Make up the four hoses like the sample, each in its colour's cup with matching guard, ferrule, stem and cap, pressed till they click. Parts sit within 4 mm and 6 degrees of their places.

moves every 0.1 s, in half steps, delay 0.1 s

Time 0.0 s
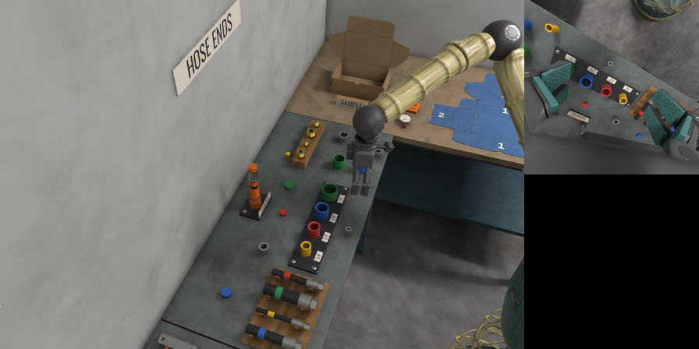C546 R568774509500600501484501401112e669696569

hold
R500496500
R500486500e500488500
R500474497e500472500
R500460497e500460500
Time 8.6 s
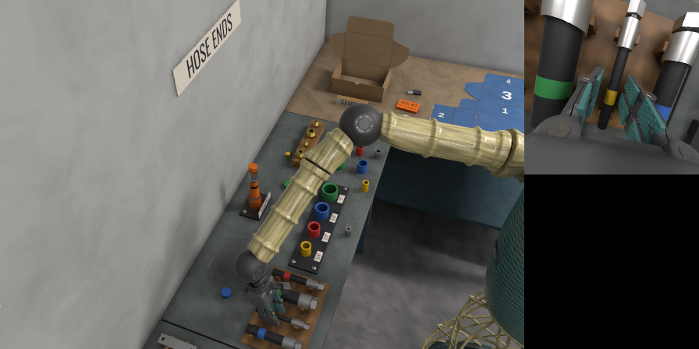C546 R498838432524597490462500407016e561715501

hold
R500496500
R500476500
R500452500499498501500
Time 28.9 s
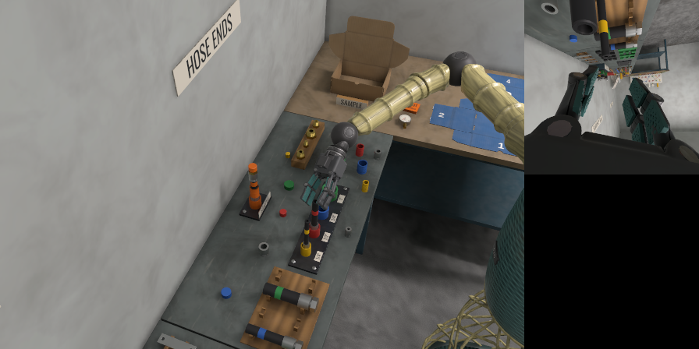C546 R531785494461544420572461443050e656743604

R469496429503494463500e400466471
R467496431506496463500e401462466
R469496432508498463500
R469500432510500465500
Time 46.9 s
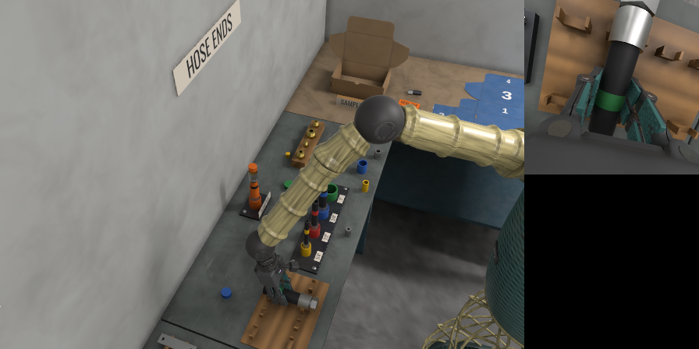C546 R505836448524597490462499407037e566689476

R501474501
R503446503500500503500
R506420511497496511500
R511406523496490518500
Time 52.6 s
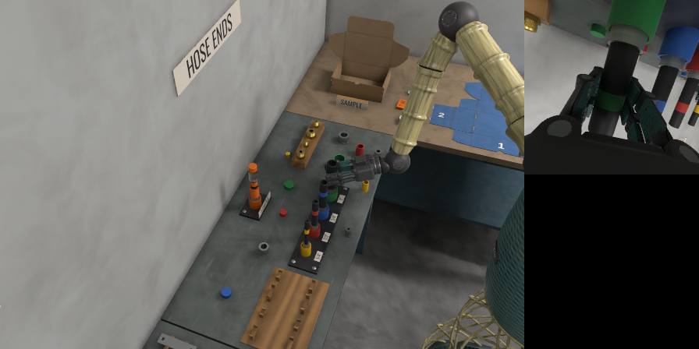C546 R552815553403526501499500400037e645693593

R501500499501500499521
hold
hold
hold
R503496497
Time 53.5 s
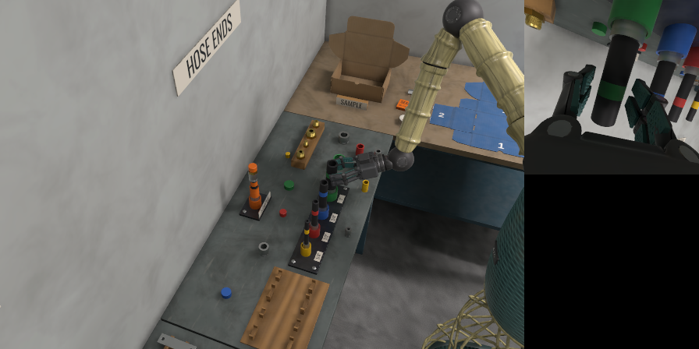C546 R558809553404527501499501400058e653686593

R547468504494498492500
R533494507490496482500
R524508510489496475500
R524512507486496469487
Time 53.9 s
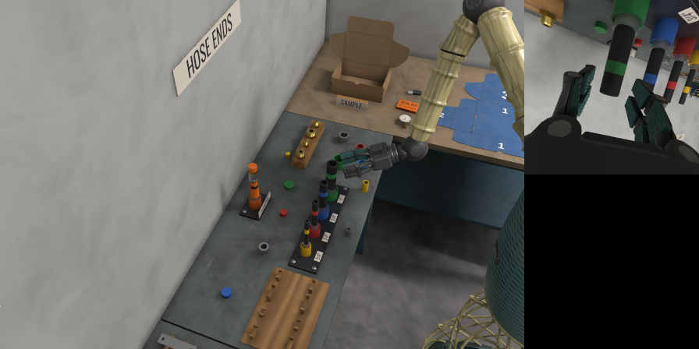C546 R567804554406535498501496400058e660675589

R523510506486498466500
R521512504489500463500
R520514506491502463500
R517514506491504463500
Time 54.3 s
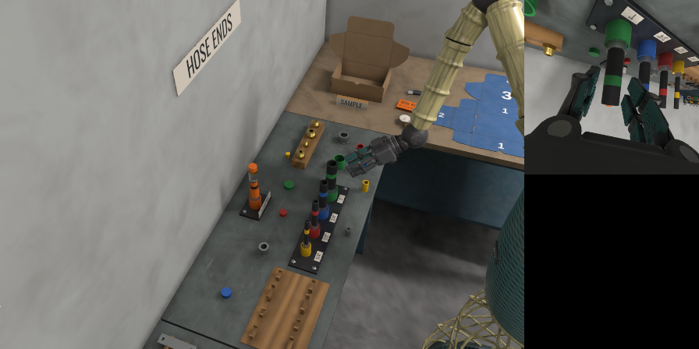C546 R572807556418557493499486401045e659663581

R517514506493504462500
R518512504493506462500
R517512503494508463500
R516512504497508463500
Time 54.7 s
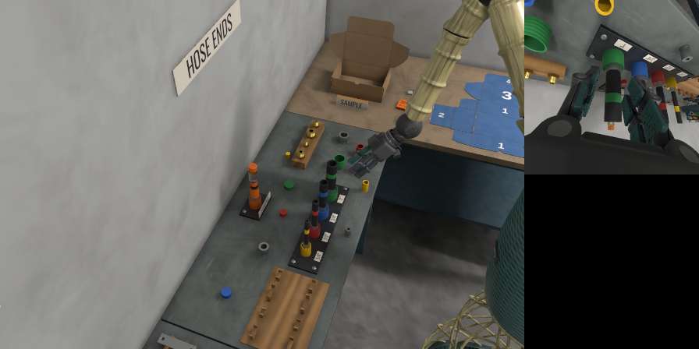C546 R576810557436577492490481402045e655654573

R516514504498508462500
R516514504498510462500
R516512504499510465500
R516512504500510466500
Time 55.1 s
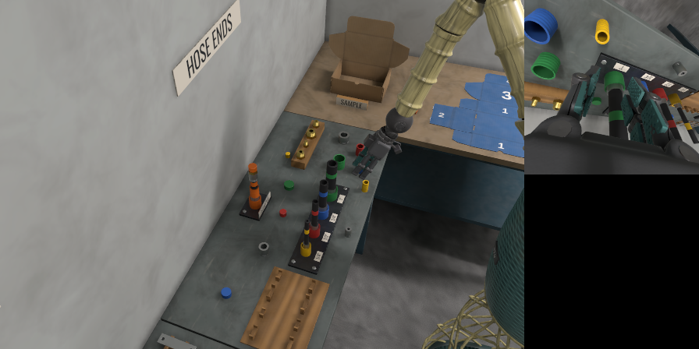C546 R579813558459591494478484404045e645649564

R516512504503510463500
R511512503503510463500
R511512503503512463500
R516512504506512466500
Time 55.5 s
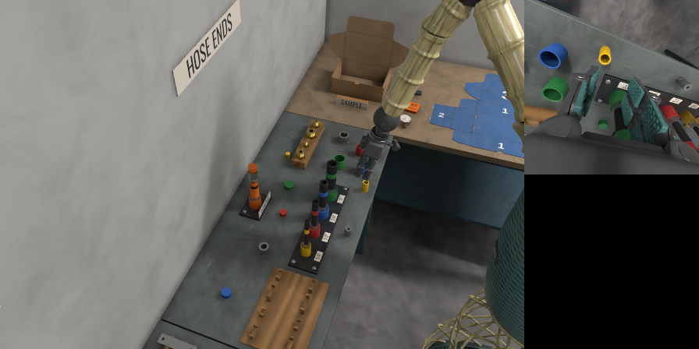C546 R583816560484599497467492406045e631647554

R517514506504506476500
R516516504503504486500
R511510503
hold
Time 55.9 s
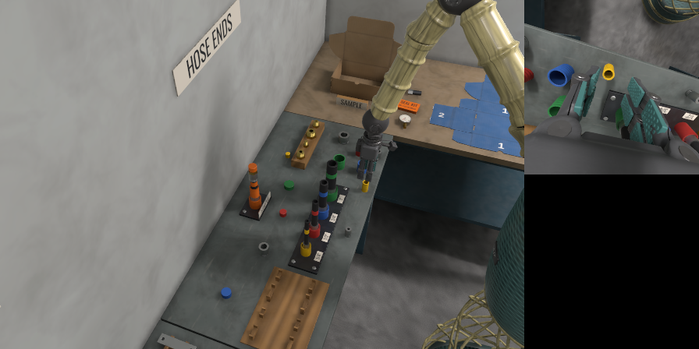C546 R586819561500600500462500408045e623648549

hold
hold
R501520501
R504544504
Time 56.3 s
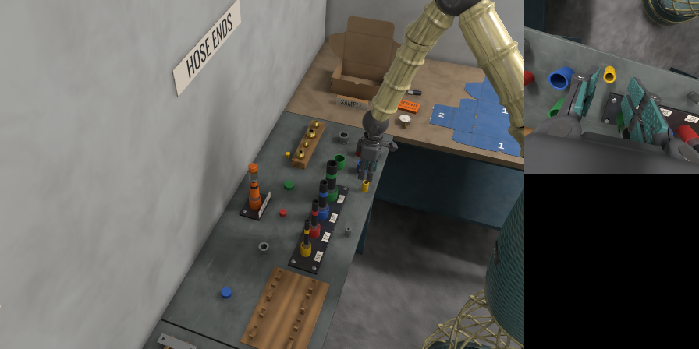C546 R586819561500600500462500408045e622650550

R501554504
R500552503
R501544501
R501534499
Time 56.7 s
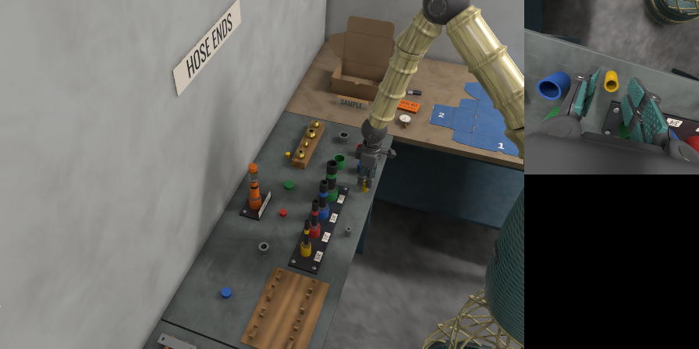C546 R586831562500600500462500408045e614658552

R501518499
R500508500
hold
hold
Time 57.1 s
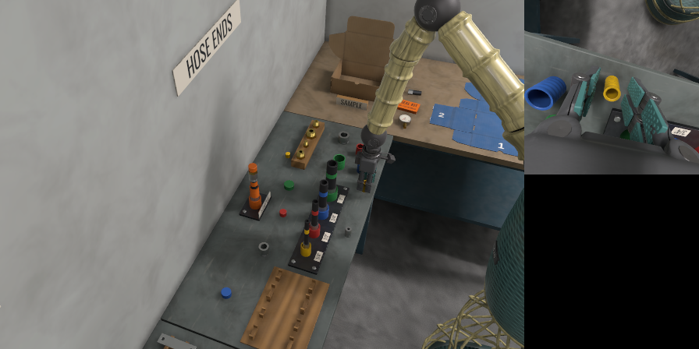C546 R586835562500600500462500408045e612661552

R500498497500500500460
R501500499500500500460
R500500500500500500461
hold
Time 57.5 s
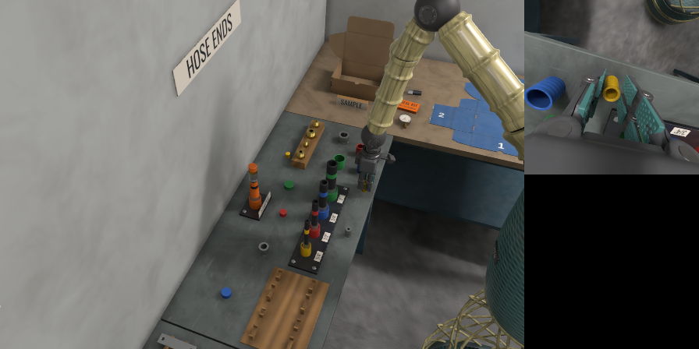C546 R586835562500600500462500408020e612661553

R499494499
R499474496
R494452492
R479434473
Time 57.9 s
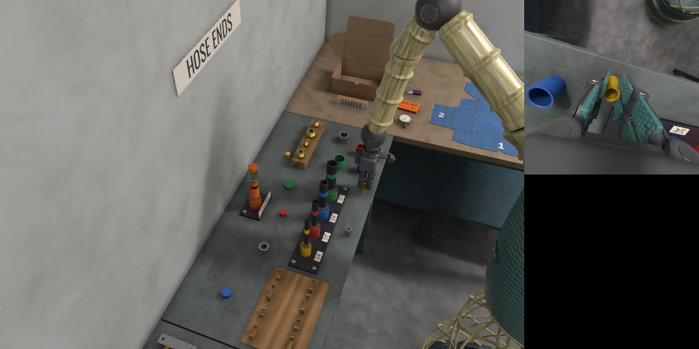C546 R586831561499600500462500408020e615656551

R462426453
R450426439
R448428436
R449432438
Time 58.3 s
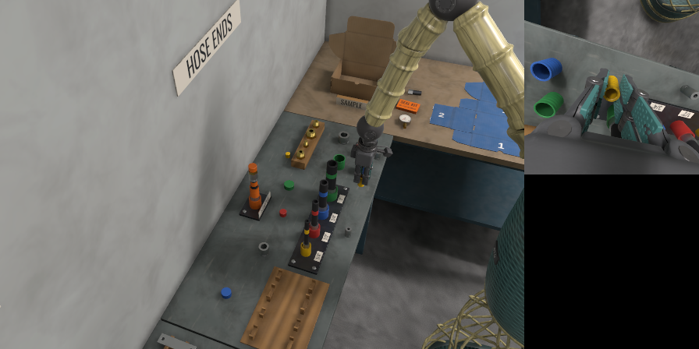C546 R578816551500600501462500408020e618645539

R446432438
R446434438e517466460
R445432436
R446434438
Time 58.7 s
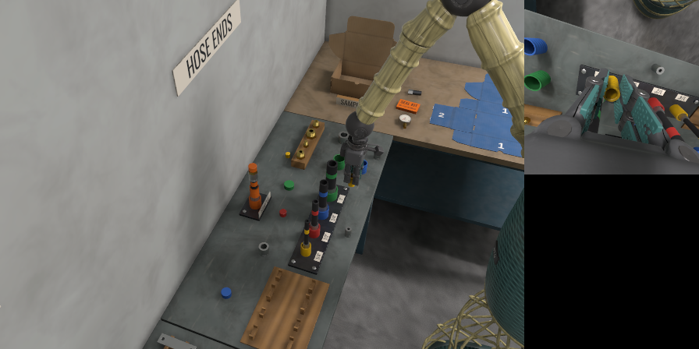C546 R566801538500600501462500408020e621636528

R448436436
R445438434
R443442432
R439450428
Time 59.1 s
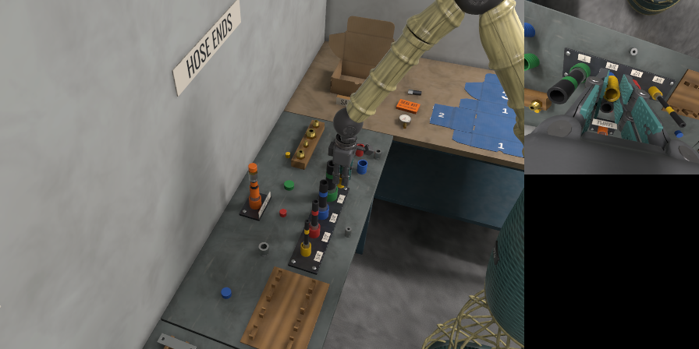C546 R554787524500600500462500408020e622631517

R436462425
R433482422
R433496420e457516461
R433500420
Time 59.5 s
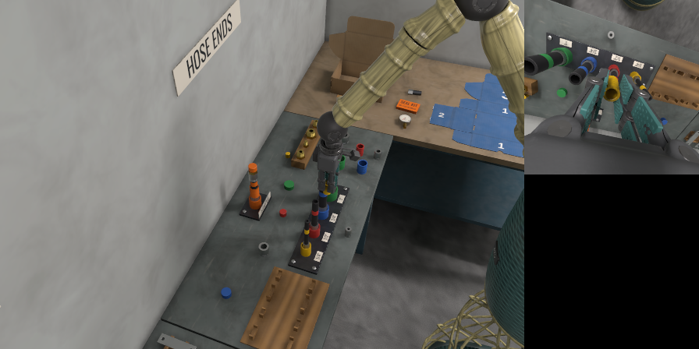C546 R540780507500600501462501408020e616632507

R435500424
R449500438
R463500455
R482500479
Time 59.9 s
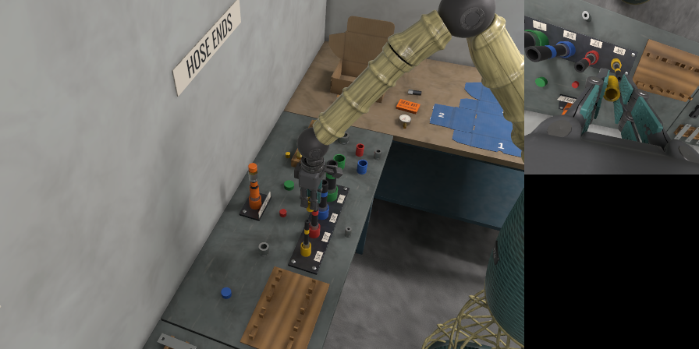C546 R527780491500600501462500408020e608635498

hold
hold
R500498500
R500502500
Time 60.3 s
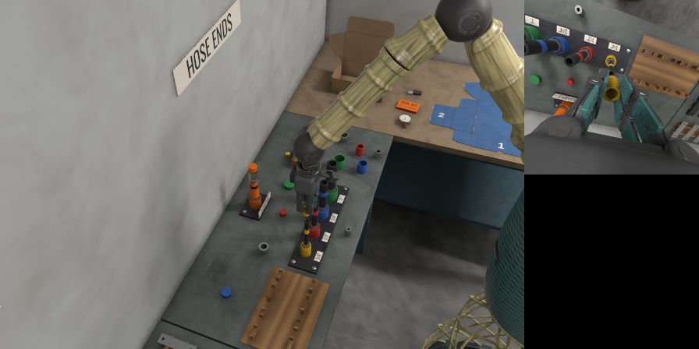C546 R526781491499600500462500408020e607635498

R503518500
R508536500
R507542501
R504538499
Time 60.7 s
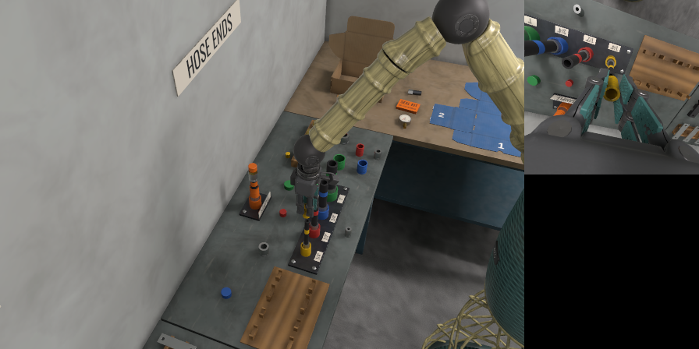C546 R527786491500600500462500408020e604638498

R501528499
R503526500
R500540500
R500560500
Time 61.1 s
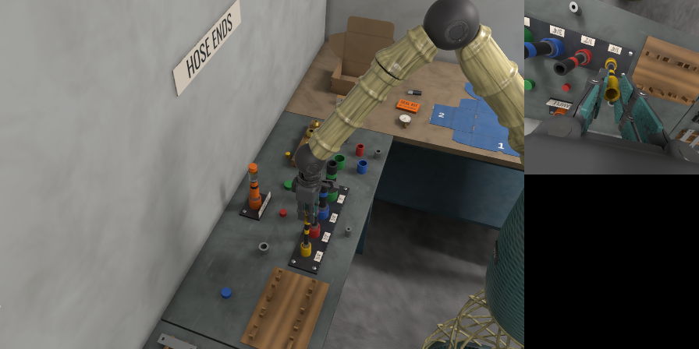C546 R527793491499600500462500408020e600642497

R500574500
R500576500
R501576499
R501570499
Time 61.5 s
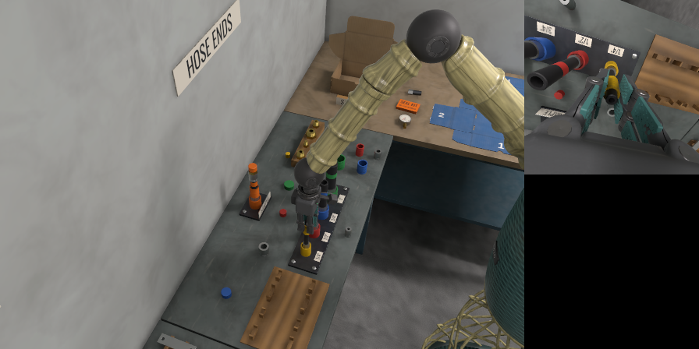C546 R527809491500600500462500408020e590651496

R501552499
R501532499
R500512500500500500500
hold
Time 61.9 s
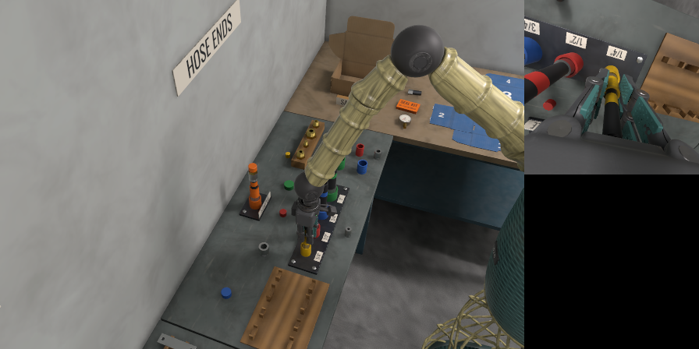C546 R527818491500600500462500408020e586657496

hold
hold
hold
R501502501
hold
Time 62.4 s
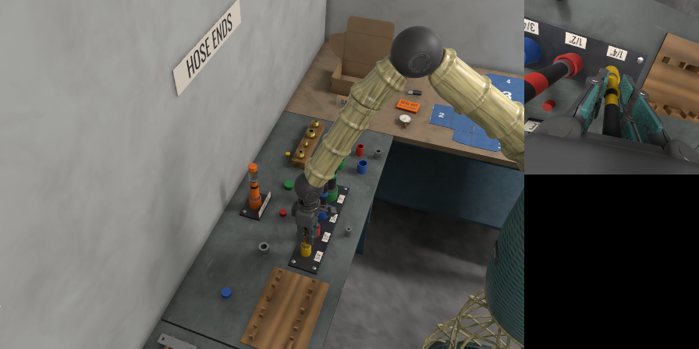C546 R527818491500600500462500408020e586657496

hold
R500500500
hold
hold
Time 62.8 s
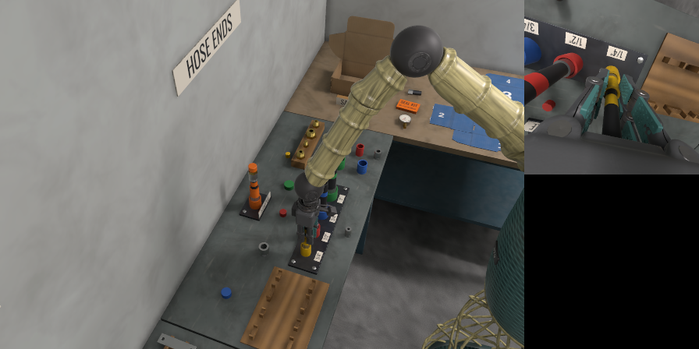C546 R527818491500600500462500408020e586657496

hold
R500500500500500500529
hold
hold
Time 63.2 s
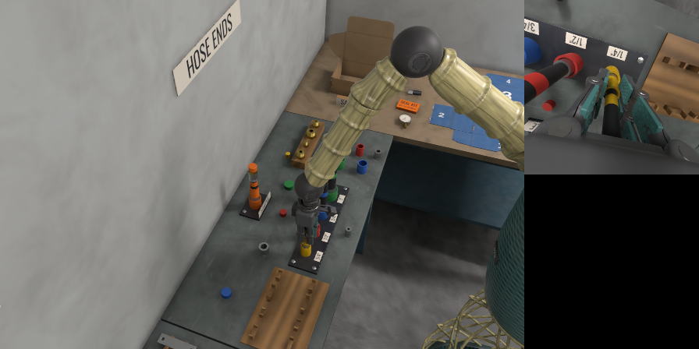C546 R527819491500600500462500408026e586657496

hold
hold
hold
R500490500
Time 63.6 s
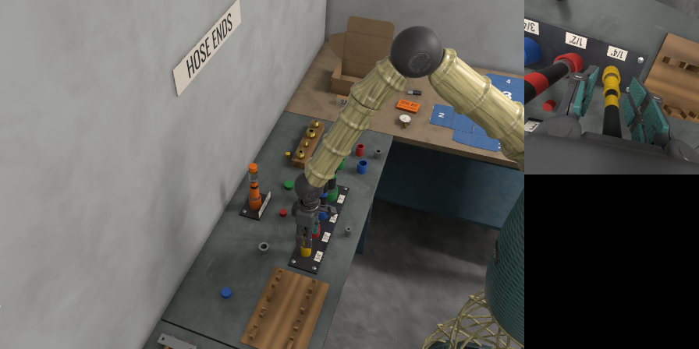C546 R527819491500600500462500408049e586657496

R500466500
R500438500
R501410499
R504396504500500500503
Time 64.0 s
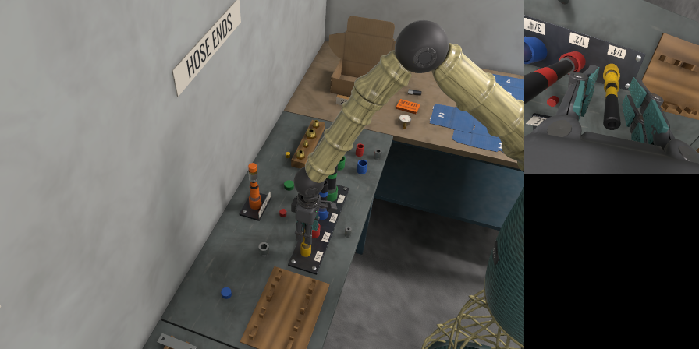C546 R527809491500600500462500408049e593649496

R509396517
R518412538
R533440566
R544462589
